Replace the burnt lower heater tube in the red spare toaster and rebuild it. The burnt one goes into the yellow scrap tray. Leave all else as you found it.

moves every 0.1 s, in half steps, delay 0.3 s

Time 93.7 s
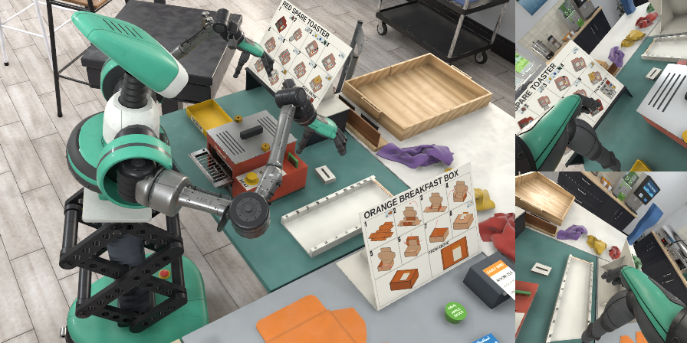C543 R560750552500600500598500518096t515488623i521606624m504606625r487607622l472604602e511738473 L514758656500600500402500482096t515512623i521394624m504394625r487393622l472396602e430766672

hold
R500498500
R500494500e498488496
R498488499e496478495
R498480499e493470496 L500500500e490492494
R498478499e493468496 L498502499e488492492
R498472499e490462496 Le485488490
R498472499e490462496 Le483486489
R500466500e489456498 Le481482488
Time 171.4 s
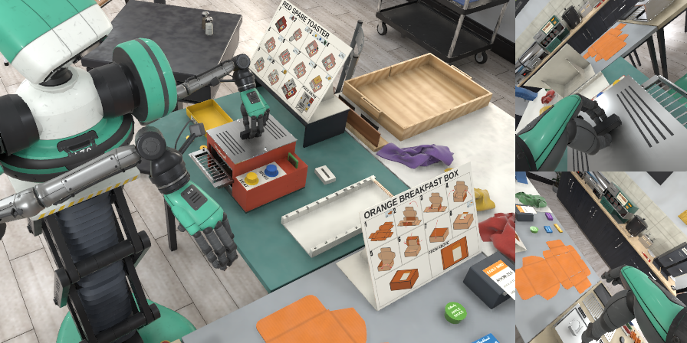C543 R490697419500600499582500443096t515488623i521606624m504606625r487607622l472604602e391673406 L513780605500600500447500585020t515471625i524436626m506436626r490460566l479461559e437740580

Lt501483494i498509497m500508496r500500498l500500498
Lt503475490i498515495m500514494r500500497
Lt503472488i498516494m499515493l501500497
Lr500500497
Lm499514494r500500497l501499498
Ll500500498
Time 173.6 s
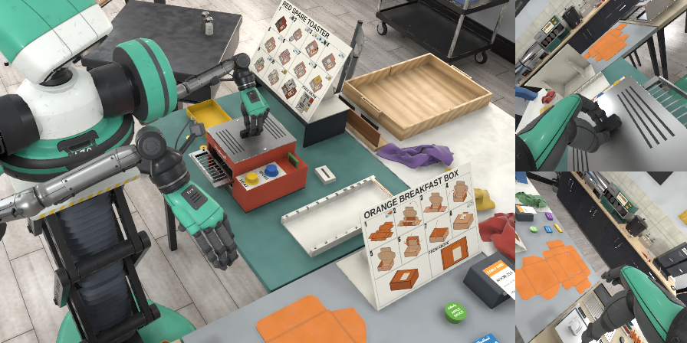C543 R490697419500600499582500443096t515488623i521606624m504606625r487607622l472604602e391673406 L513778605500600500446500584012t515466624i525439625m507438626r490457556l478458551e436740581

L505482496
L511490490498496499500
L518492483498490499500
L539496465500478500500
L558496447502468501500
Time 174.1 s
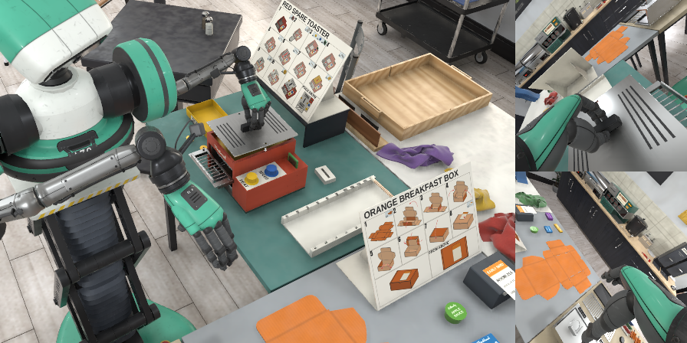C543 R490697419500600499582500443096t515488623i521606624m504606625r487607622l472604602e391673406 L514772605500600500446500584012t515466624i525439625m507438626r490457556l478458551e437738582

L571496434500462500500
L571496429501460498500e521534459
L562498428501460498500
L552498429501460498500
L544496428500460500500t504473489m498515493
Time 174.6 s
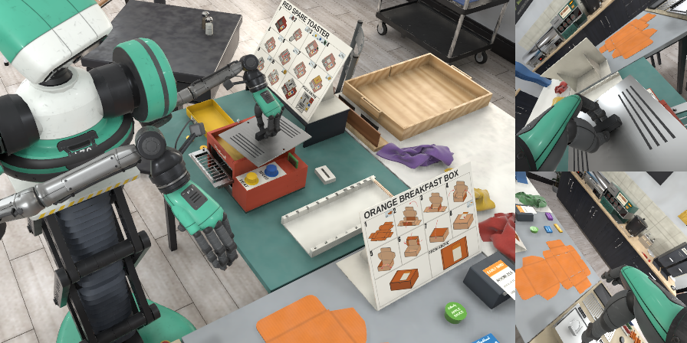C543 R490697419500600499582500442096t515488623i521606624m504606625r487607622l472604602e391673406 L526772593499600500428500570012t515466624i525439625m507438626r490457556l478458551e439743578

L535496427500460500500
L532496428500460500500
L527498427501460498500
L522498424501462498500e501524439
L515498421500462500500e493518448
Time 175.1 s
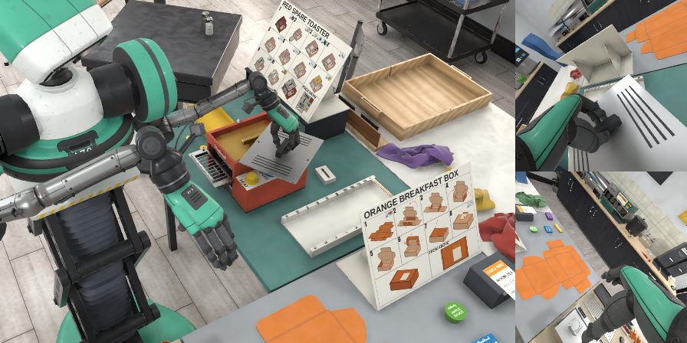C543 R490697419500600499582500443096t515488623i521606624m504606625r487607622l472604602e391673406 L538772576500600500409500541012t515466624i525439625m506439625r490457556l478458551e442750567

L503500421500460500500e481508471
L493508422500460500500e470500488
L484516421498460499500e466498490
L478522419498462499500e469496490
L471526420500462500500e470496495
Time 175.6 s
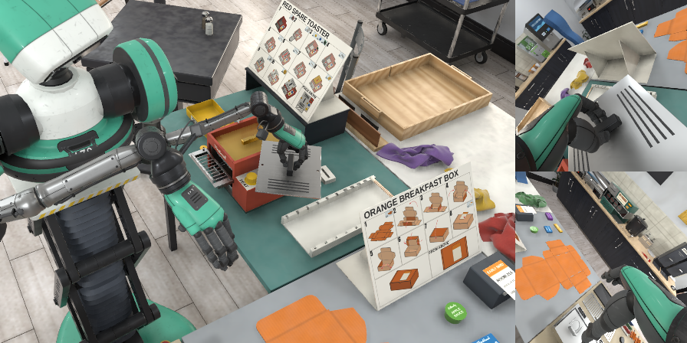C543 R490697419500600499582500443096t515488623i521606624m504606625r487607622l472604602e391673406 L542773556500600501400500507012t515466624i525439625m506439625r490457556l478458551e441754555

L465530418500462500500e476494504
L461536423500462500500e482492513
L460550429499464502500e491492518
L463570443499472502500e501490529
L468588453500478500500e511490538
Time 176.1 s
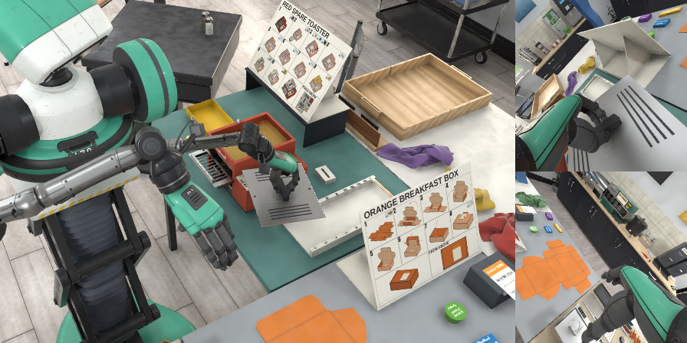C543 R490697419500600499582500442096t515488623i521606624m504606625r487607622l472604602e391673406 L536780536501600500403501474012t515466624i525439625m506439625r490457556l478458551e433754553

L472600463500482500500e522492540
L474600467499484502500e533494533
L478596474499488502500e541496529
L486584484e543496525
L493566493500496500500e542496524
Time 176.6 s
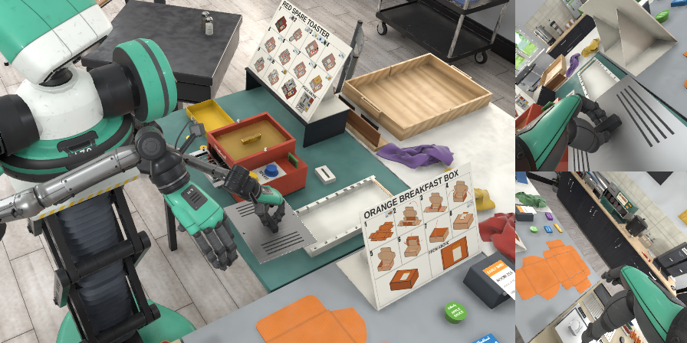C543 R490697419500600499582500443096t515488623i521606624m504606625r487607622l472604602e391673406 L527801523501600501411501454012t516466624i525439625m506439625r490457556l478458551e434751560

L498546499e535494520
L500522500e523496512
hold
hold
hold
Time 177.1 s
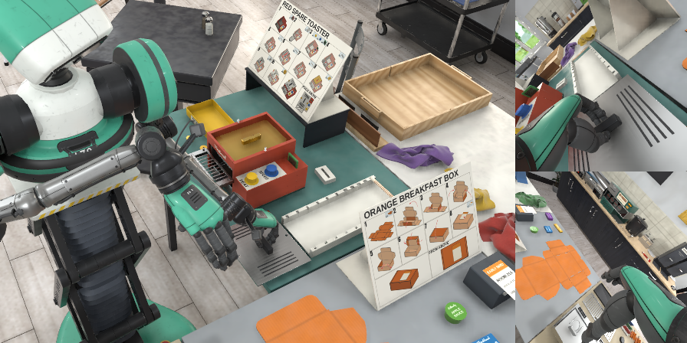C543 R490697419500600499582500443096t515488623i521606624m504606625r487607622l472604602e391673406 L525819520501600501414501450012t516466624i525439625m506439625r490457556l478458551e443750566

hold
L500500500
L500504500e510496506
L500506500e517494511
L500506500e519494512
L498506499e513498509
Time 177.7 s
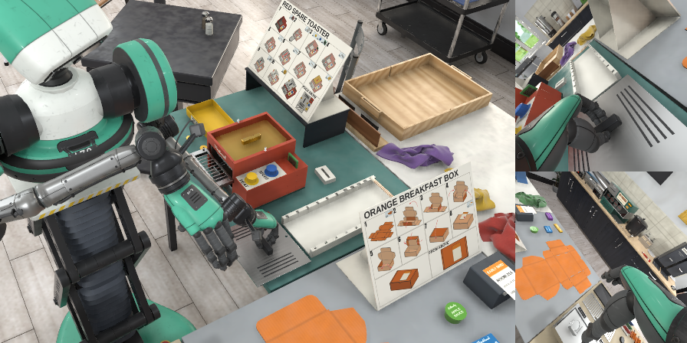C543 R490697419500600499582500442096t515488623i521606624m504606625r487607622l472604602e391673406 L525819520501600500414501450012t516466624i525439625m506439625r490457556l478458551e445750567

L497506501e507500504
L499506502e503500499
L500496500
R500500500
hold
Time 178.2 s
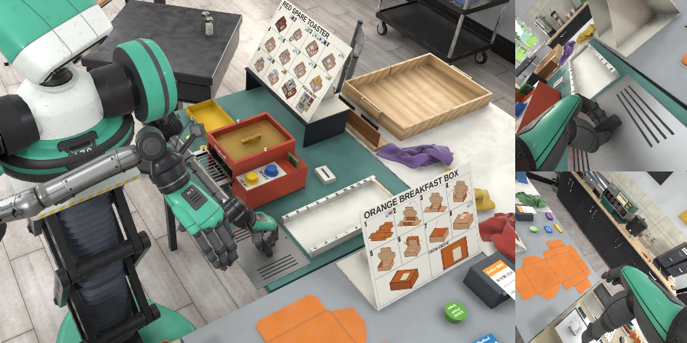C543 R490697419500600499582500442096t515488623i521606624m504606625r487607622l472604602e391674406 L525822520501600500414501450012t516466624i525439625m506439625r490457556l478458551e448749569

L500498500
hold
hold
L500500500t502476491i497513496m500511495
Lt501490497i499505498m500505498
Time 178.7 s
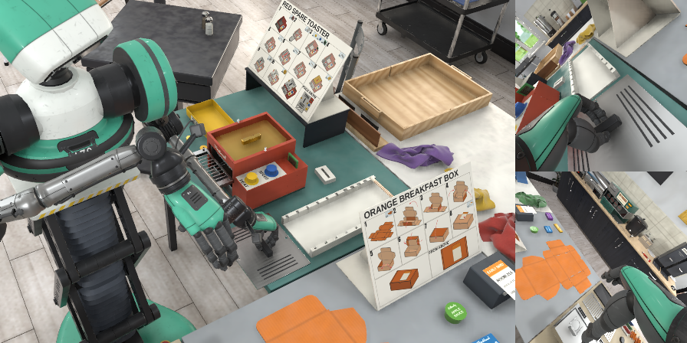C543 R490697419500600499582500443096t515488623i521606624m504606625r487607622l472604602e391673406 L525821520501600500414501450012t516466624i525439625m506439625r490457556l478458551e448749569

Lt500501500i500499500m500499500
hold
Lt500501500i500498500m500498500
Lt500501500i500498500m500498500
Lt500504500i500495500m500496500
Lt500508500i500494500m500494500r500501502l501502503
Lt500506500r500502506l501502505
Lr500501504l500501504
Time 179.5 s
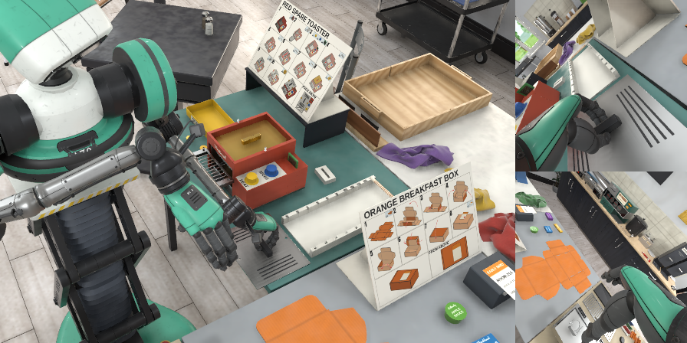C543 R490697419500600499582500443096t515488623i521606624m504606625r487607622l472604602e391673406 L525821520501600500414501450018t515470625i524436625m506436625r490457556l478458551e448749569

Li499499500r500503504l500501502
Lr500501505l500500502
hold
Lr500499503
Lr500500502l501500502
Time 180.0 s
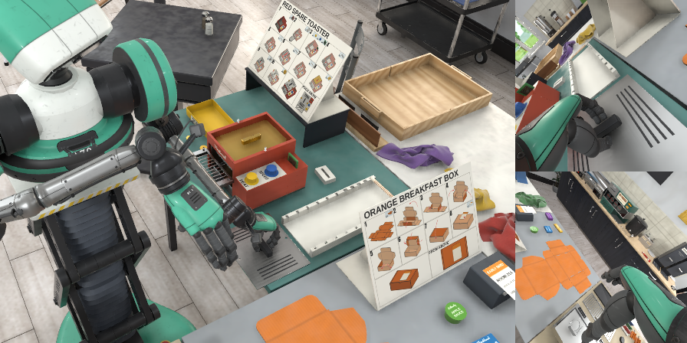C543 R490697419500600499582500443096t515488623i521606624m504606625r487607622l472604602e391673406 L525822520501600500414501450030t515476625i524431625m506431625r490460561l478461555e448749569

hold
Ll500500502
hold
L499490502l500500501
L499470502
L500454507500502500500t500497500i500501500m500501500
L503450514500508500500t500492498i500503499m500503499r500500499l501500499
L504452531500516500500t500498500i500501500m500501500r500499500l501500500
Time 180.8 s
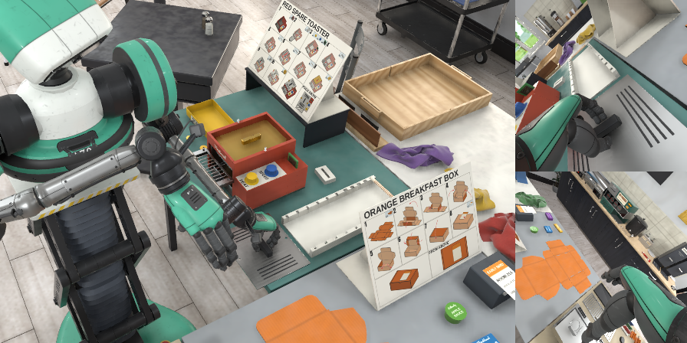C543 R490697419500600499582500443096t515488623i521606624m504606625r487607622l472604602e391673406 L525821520501600500414501450031t515476625i523431625m506431625r490460566l478461559e448749569

L506446554500526500500i500501500
L508438574500534500500e495422594
L508432581500538500500t500501500e492406597
L507432578500540500500e470412576
L506432575499540502500e445428548
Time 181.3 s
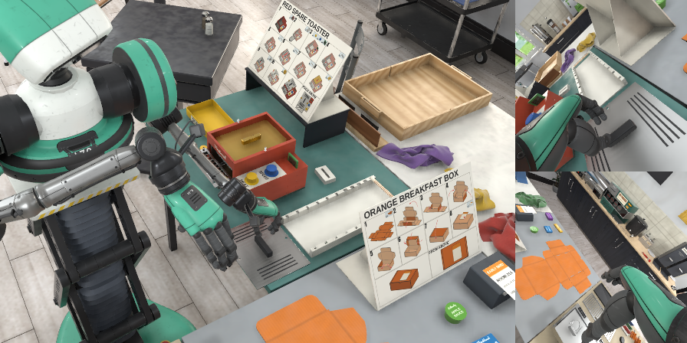C543 R490697419500600499582500443096t515488623i521606624m504606625r487607622l472604602e391673406 L526809526501600500409501459025t515473624i523432625m506432625r490460566l479461559e446743578

L504434576498538499500e435436532
L501434577498538499500e436438523
L497440579500540500500e430458505
L497450579500540500500e432482487
L493464578500540500500e439498480
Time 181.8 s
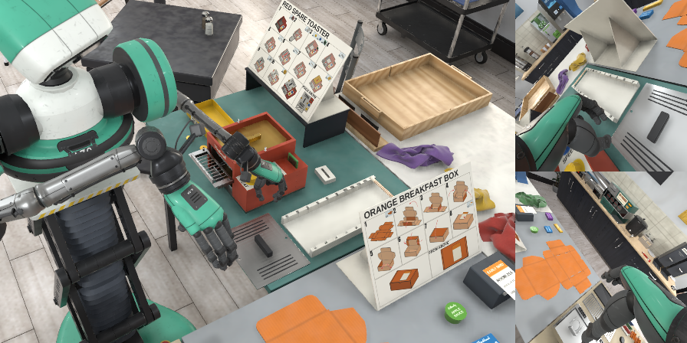C543 R490697419500600499582500443096t515488623i521606624m504606625r487607622l472604602e391673406 L527792545500600500400500492026t515474624i523433625m506432625r490459566l479461559e438723595

L489472576500540500500e456498484
L487476577500540500500e471496489
L485476576500540500500e483496494
L483476575498542499500e490504494
L481478574498542499500e499518490
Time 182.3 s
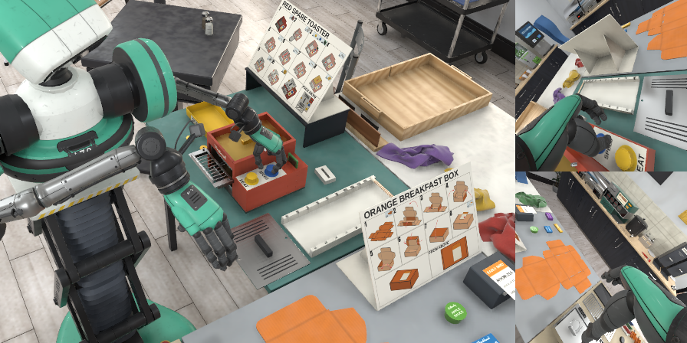C543 R490697419500600499582500443096t515488623i521606624m504606625r487607622l472604602e391674406 L526780565500600500403500526026t515474624i523433625m506432625r490459566l479461559e423717594

L479482574500542500500e508528488
L475488572500540500500e516532489
L473496573500540500500e524534489
L471508574500540500500e533536490
L472518570502540501500e539534491
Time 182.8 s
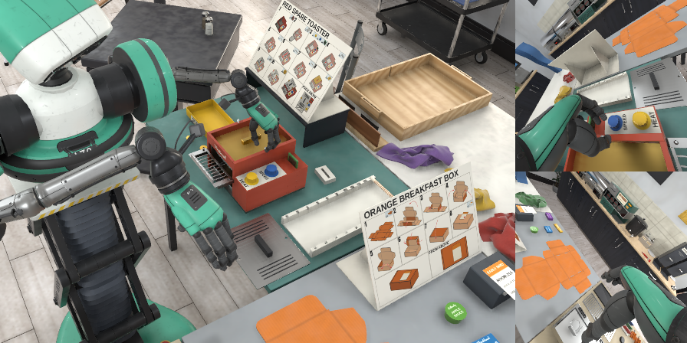C543 R490697419500600499582500443096t515488623i521606624m504606625r487607622l472604602e391674406 L522775584501600500418500557026t515474624i523433625m506432625r490459566l479461559e421719592

L472524563502536501500e542532494
L477520547501528503500e537526495
L487512527501516503500
hold
hold
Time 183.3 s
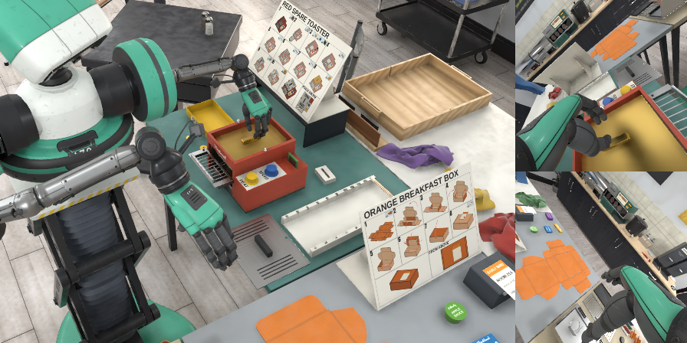C543 R490697419500600499582500443096t515488623i521606624m504606625r487607622l472604602e391673406 L515777602501600500441501581026t515474624i523433625m506432625r490459566l479461559e428728589

hold
hold
hold
L500502500
hold
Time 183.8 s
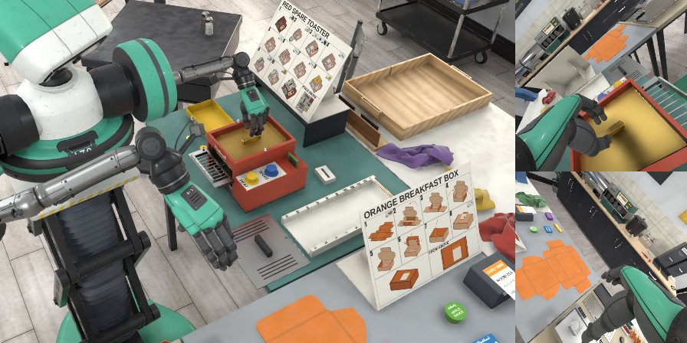C543 R490697419500600499582500442096t515488623i521606624m504606625r487607622l472604602e391673406 L513778606500600500447500585026t515474624i523433625m506432625r490459566l479461559e431730589

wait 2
L501514498
L502530497
L502536497
L501530498t500498500i500502500m500502500
L500520500t500495499m500502499r500500499
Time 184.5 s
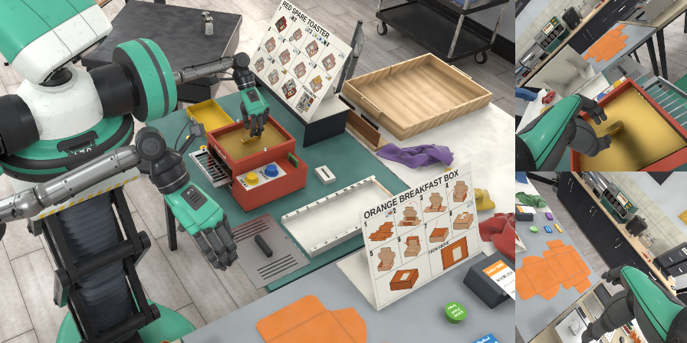C543 R490697419500600499582500443096t515488623i521606624m504606625r487607622l472604602e391673406 L513779606500600500447500585026t515474624i523433625m506432625r490459566l479461559e431730589

L500514500t500498500m500502500
Lt500495499i500502499m500503499
Lt501490498i500505499m500505499r500500497l500500498
Lt500502500i500500501m500500501r500501500l500501500
Lt500503501i500502501m500503501r500500501l500500501
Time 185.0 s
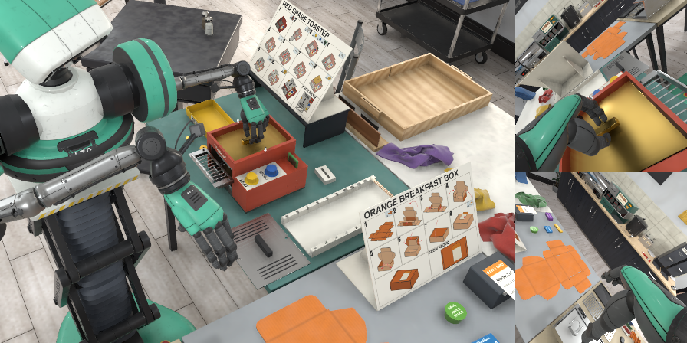C543 R490697419500600499582500443096t515488623i521606624m504606625r487607622l472604602e391674406 L513786605500600500447500585021t515470624i523434625m506434625r490459566l479461559e432732587

Lt500505502i500503501m500504501
Lt500502501i500506500m500505500
Lt500501500i500506500m500501500
Li500507500
Lt500497499i500502499m500502499
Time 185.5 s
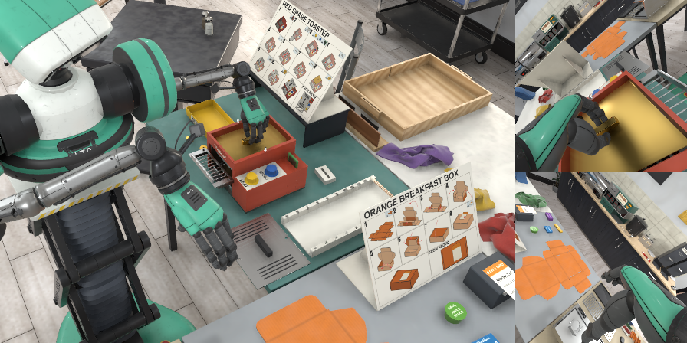C543 R490697419500600499582500443096t515488623i521606624m504606625r487607622l472604602e391674406 L514786605500600500447500585017t515470624i523438626m506438626r490460566l479461560e432732587

Lt501490498i499505498m500506498r500500499l500500499
Lt501483495i498508496m500509496r500500497l500500497
Lt502480494i498510496m499509496
Lt502482494i498510496r500500497l501500497
Li498511496m499509496r500500497l501499498
